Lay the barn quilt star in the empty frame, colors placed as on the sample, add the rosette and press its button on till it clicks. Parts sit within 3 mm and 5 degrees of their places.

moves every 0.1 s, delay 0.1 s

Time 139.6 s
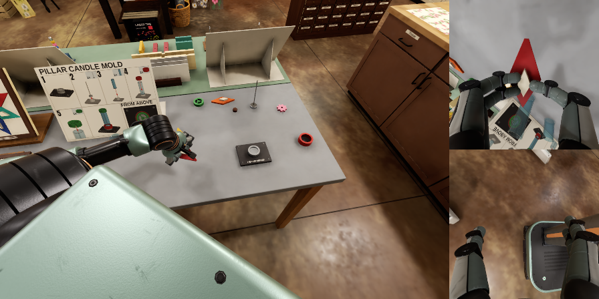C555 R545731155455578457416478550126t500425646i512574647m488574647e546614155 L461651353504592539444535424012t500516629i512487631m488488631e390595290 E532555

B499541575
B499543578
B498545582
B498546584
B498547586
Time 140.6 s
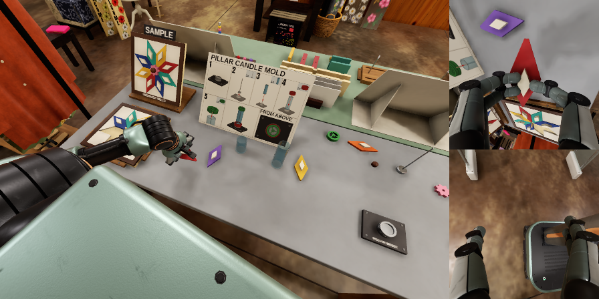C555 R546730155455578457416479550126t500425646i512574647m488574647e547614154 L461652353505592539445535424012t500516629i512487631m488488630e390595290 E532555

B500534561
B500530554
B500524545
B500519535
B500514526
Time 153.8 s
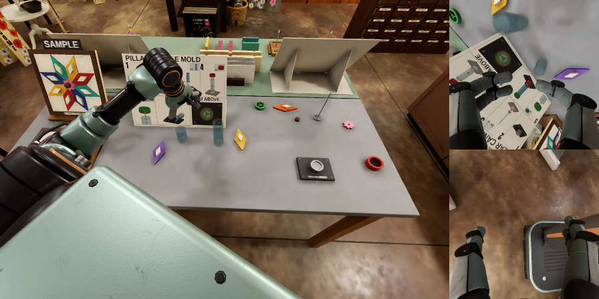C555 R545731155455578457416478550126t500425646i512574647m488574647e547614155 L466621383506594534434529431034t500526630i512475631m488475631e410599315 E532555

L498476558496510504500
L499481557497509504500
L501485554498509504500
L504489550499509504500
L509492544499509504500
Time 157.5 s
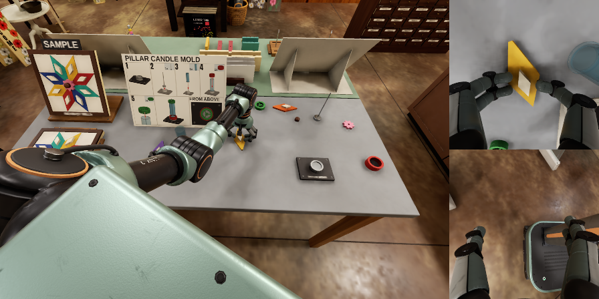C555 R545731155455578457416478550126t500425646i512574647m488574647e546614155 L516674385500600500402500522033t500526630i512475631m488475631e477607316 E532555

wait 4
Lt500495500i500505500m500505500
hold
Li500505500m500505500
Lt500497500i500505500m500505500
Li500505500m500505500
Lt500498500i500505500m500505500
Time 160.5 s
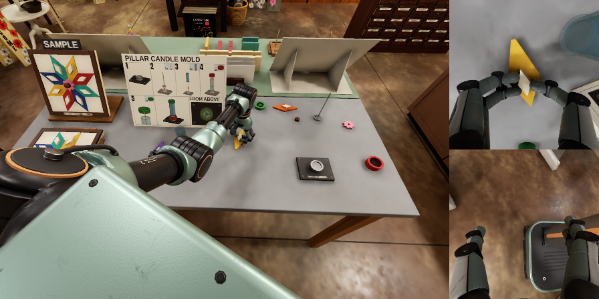C555 R545731155455578457416478550126t500425646i512574647m488574647e546614155 L516674385500600500416500554013t500518630i512485631m488489631e477607317 E532555

Lt500504500i500496500m500495500
Lt500507500i500492500m500489500
Lm500490500
Lm500492500
hold
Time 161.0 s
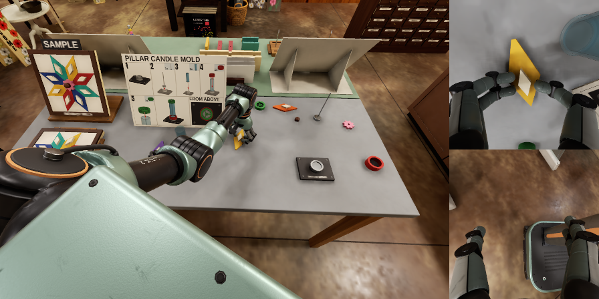C555 R545731155455578457416478550126t500425646i512574647m488574647e546614155 L516674385500600500416500554030t500525630i512477631m488478631e478607317 E532555

Lt500500499
Lt500499500
hold
L499496499
L499491499
L499488500500496499500
L499490500500488499500
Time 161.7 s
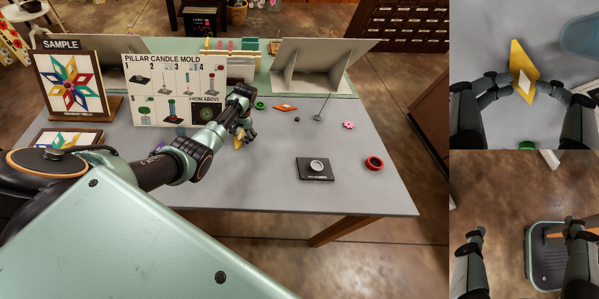C555 R545731155455578457416478550126t500425646i512574647m488574647e546614154 L516671385500600500416500554031t500524630i512477631m488477631e477608316 E532555

L499493500500483500500
L499496499500481500500
L500497499500483500500
L499499499500486500500
L500499499500491500500
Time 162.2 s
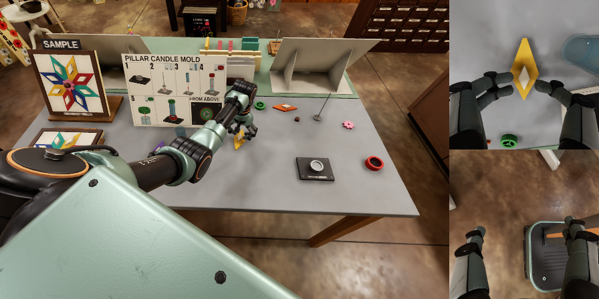C555 R545731155455578457416478550126t500425646i512574647m488574647e546614155 L516669385500600500404500528031t500524630i512477631m488477631e477608316 E532555

hold
L499499499500499500500
hold
L499499500
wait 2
L499500499500504500500
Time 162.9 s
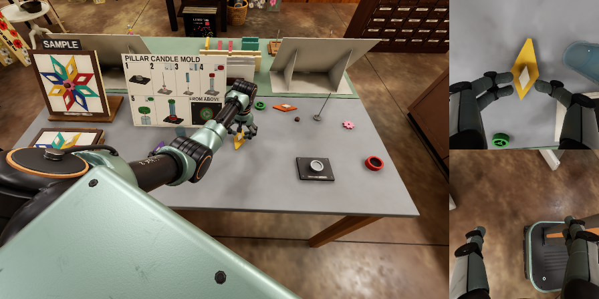C555 R545731155455578457416478550126t500425646i512574647m488574647e546614154 L516669385500600500403500522031t500524630i512477631m488477631e477608316 E532555

L499502498500507500500
L499506498500506500500
L500510499
L500509499
L500506500
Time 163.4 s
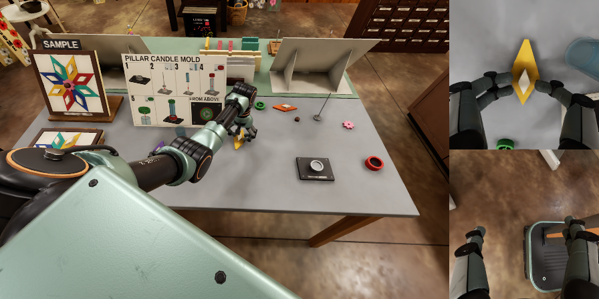C555 R545731155455578457416478550126t500425646i512574647m488574647e546614155 L516673385500600500404500529031t500524630i512477631m488477631e477607316 E532555

hold
hold
hold
Lt500495500i500505500m500505500
hold
Li500505500m500505500
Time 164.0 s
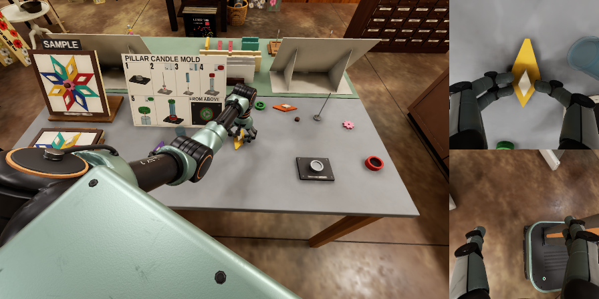C555 R545731155455578457416478550126t500425646i512574647m488574647e546614155 L516674385500600500404500529024t500521629i512480631m488480630e477607317 E532555

Lt500497500i500505500m500505500
Li500505500m500505500
Lt500498500i500505500m500505500
Lt500497500i500505500m500505500
Lt500502500i500505500m500505500
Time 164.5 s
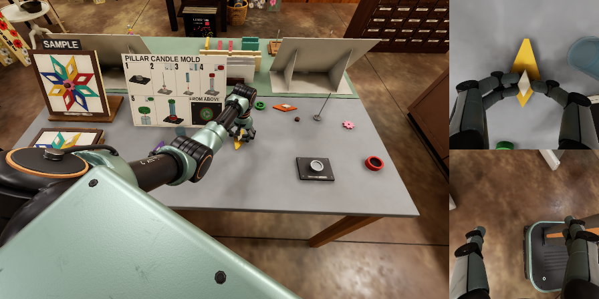C555 R545731155455578457416478550126t500425646i512574647m488574647e546614155 L516674385500600500404500529014t500518629i512486631m488487630e477607317 E532555

Li500502500m500505500
Lt500499499m500500499
Lt500494498i500501499m500500499
Lt500492497i500503498m500502498
L499498499t500493497
L499495499t500493497i500506498m500505498
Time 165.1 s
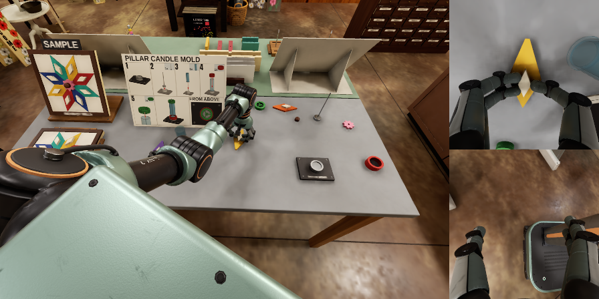C555 R545731155455578457416478550126t500425646i512574647m488574647e546614155 L516674385500600500404500529012t500517629i512488630m488488630e477607316 E532555

L499490499
L499484500i500506497
L499474500500498500500m500506497
L499462500501496500500
L498450502502493500500
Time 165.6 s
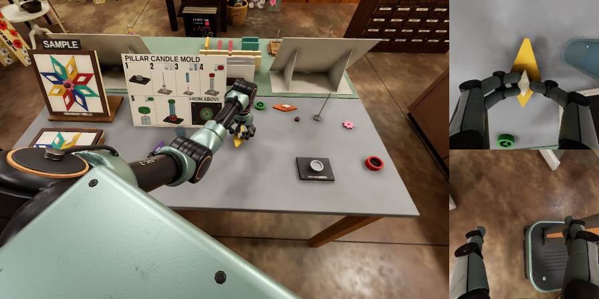C555 R545731155455578457416478550126t500425646i512574647m488574647e546614154 L516665385500600500404500528011t500516629i512488631m488488631e477608316 E532555

L496441504505490499500
L494435509508488499500
L491435514510486498500
L487437521509486497500
L482442527508486497500
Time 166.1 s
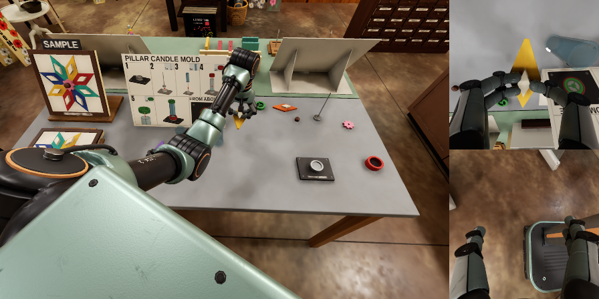C555 R545731155455578457416478550126t500425646i512574647m488574647e546614155 L513635390502599513400501508011t500516629i512488631m488488631e475605320 E532555

L477448534507486497500
L472457538506486497500
L463466538506486496500
L452477531507486496500
L444489514507486495500
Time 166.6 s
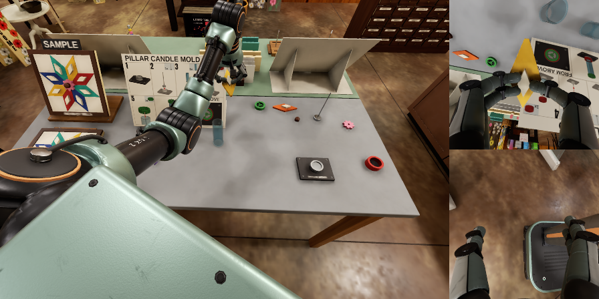C555 R545731155455578457416478550126t500425646i512574647m488574647e546614154 L499613408503597525402507484011t500516629i512488631m488488631e465594332 E532555

L443500492507487495500
L448511473508489496500
L454518463508490496500t500495498i500507496
L462526460507491496500
L468536462506492495500
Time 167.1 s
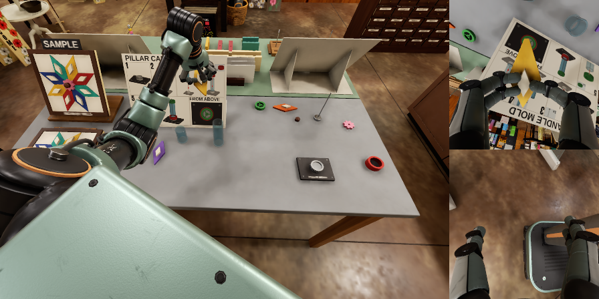C555 R545731155455578457416478550126t500425646i512574647m488574647e546614154 L473616401503592539408518465011t500516629i512488631m488488631e428604320 E532555

L478542470504493495500
L487546480502493496500
L495540491501495497500
L499530497500497498500
L500519499
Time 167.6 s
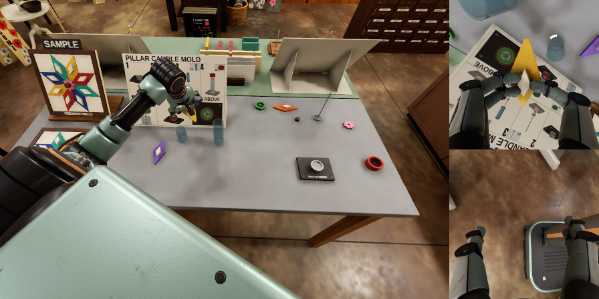C555 R545731155455578457416478550126t500425646i512574647m488574647e547614155 L465637390505589544414526456011t500516629i512488631m488488631e411606307 E532555

hold
hold
hold
hold
hold
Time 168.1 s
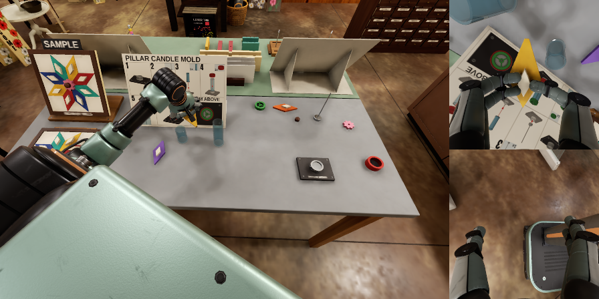C555 R545731155455578457416478550126t500425646i512574647m488574647e546614155 L465640390505590544415527455011t500516629i512488631m488488631e412607306 E532555

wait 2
B501501503
B505504512
B510507526
L500500501 B515511540
B520515552
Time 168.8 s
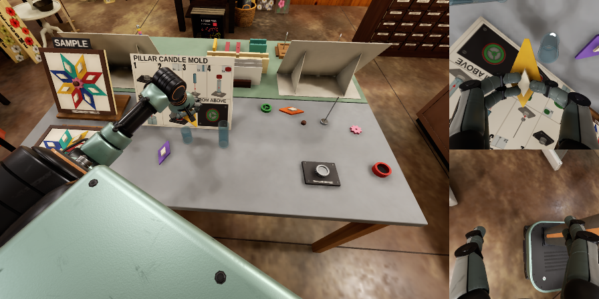C555 R545731156455578458416478550126t500425646i512574647m488574647e546614156 L465640391505589544415527455011t500516629i512488631m488488631e412607307 E532555

B523519561
B526522571
B527523575
B529524579
B529524579
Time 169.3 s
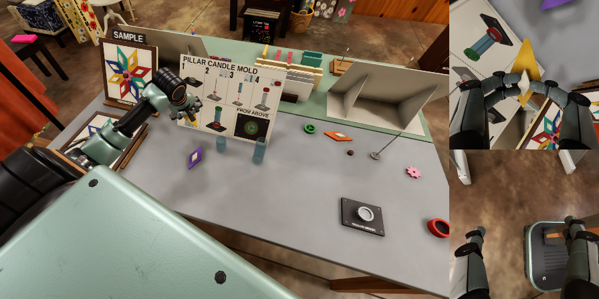C555 R545731155455578457416478550126t500425646i512574647m488574647e546614155 L465640390505590544415527455011t500516629i512488631m488488631e412607306 E532555

B528523577
B526521571
B522518562
Lt500495499i500507495 B519515552
B515512541
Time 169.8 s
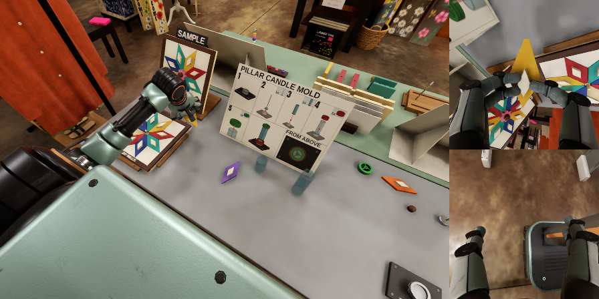C555 R545730155455578457416479550126t500425646i512574647m488574647e546614154 L465641390505590544415527455011t500517629i512488631m488488631e411607305 E532555

B510508526
B505504513
hold
hold
hold
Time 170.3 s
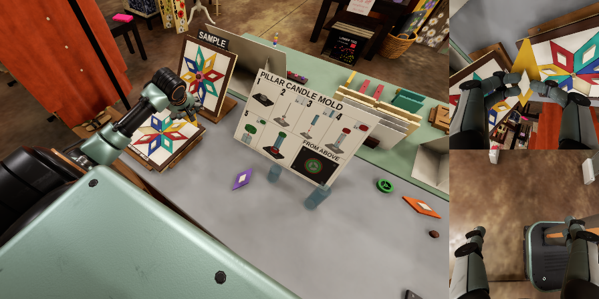C555 R545731155455578457416478550126t500425646i512574647m488574647e546614155 L465640390505590544415527455012t500517630i512488631m488488631e412607306 E532555

hold
hold
L493501501500498499500
L484502501500496498500
L471505501500492497500
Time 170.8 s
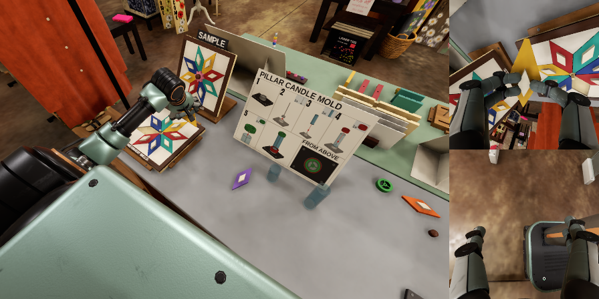C555 R545731155455578457416478550126t500425646i512574647m488574647e546614154 L462641390505590544416528453012t500517630i512488631m488488631e408605306 E532555

L460507502500488497500
L451509504500483497500
L444511505500478497500
L441512505497476495500
L442511505492476493500
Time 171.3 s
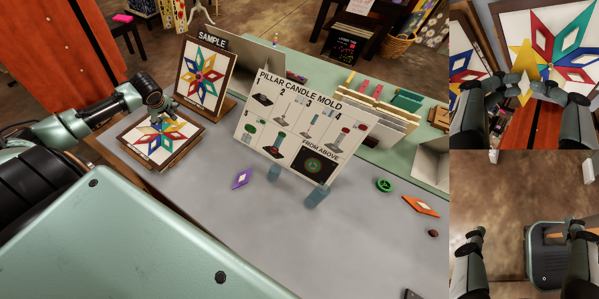C555 R545731155455578457416478550126t500425646i512574647m488574647e547614155 L436647393496590543437531429012t500517630i512488630m488488631e390581306 E532555

L450507506486479490500
L457506507481483488500
L467509506480488487500
L476515503481490488500
L485520501484492491500
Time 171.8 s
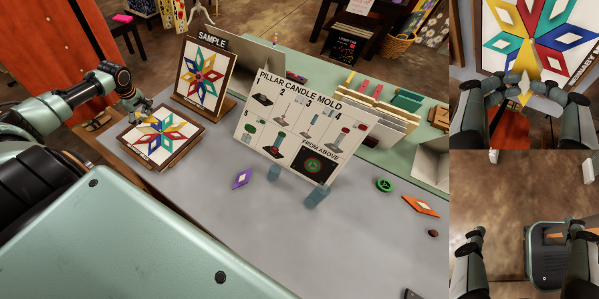C555 R546731155455578457416478550126t500425646i512574647m488574647e547614155 L416652395507599514466515407012t500517630i512488630m488489630e394582311 E532555

L492523500487493493500
L497525499491494495500
L500523499495495498500
L500517499
L500509499
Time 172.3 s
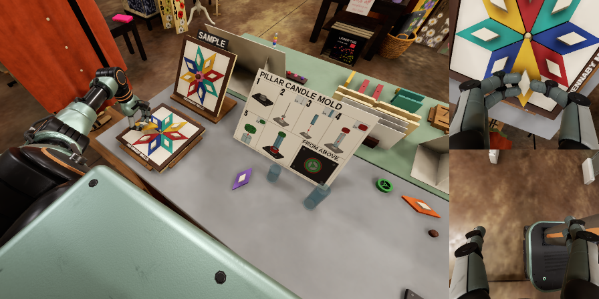C555 R545731155455578457416478550126t500425646i512574647m488574647e547614154 L414664395515599500476504403012t500517630i512488630m488489630e406593316 E532555

L500502499500500501500
hold
L500499499
hold
hold
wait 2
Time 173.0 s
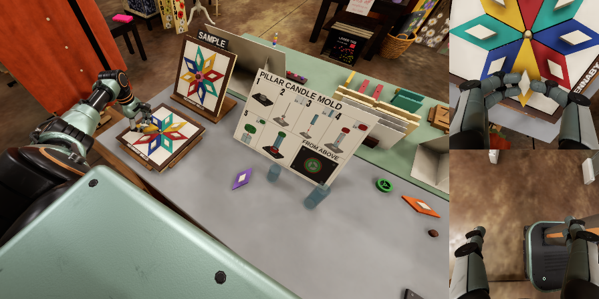C555 R545731155455578457416478550126t500425646i512574647m488574647e547614155 L413665395514599500476503403012t500517630i512488630m488489630e407593317 E532555

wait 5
L500500499499501500500
L500501499498501499500
L501503499
L501504499
L500504500
L499503500500500502500
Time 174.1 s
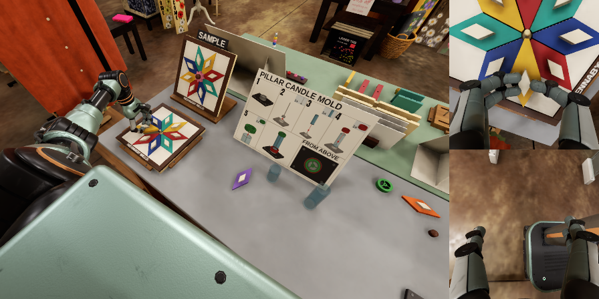C555 R545731155455578457416478550126t500425646i512574647m488574647e547614154 L413667395515599498475502403012t500517630i512488630m488489630e410594318 E532555

L499503499501500503500
L500503499502500505500
L500503499502500506500
L501504499502500507500
L501504499502500507500
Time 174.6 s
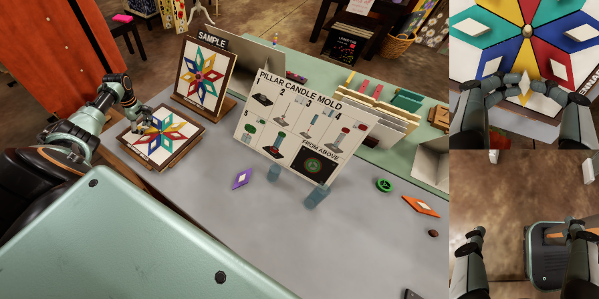C555 R545731155455578457416478550126t500425646i512574647m488574647e547614155 L413669395508600500475502403012t500517630i512488630m488489630e410596317 E532555

L501503499501500506500t500494497i500506497
L501501500
hold
hold
Lt500495498i500505498m500504498
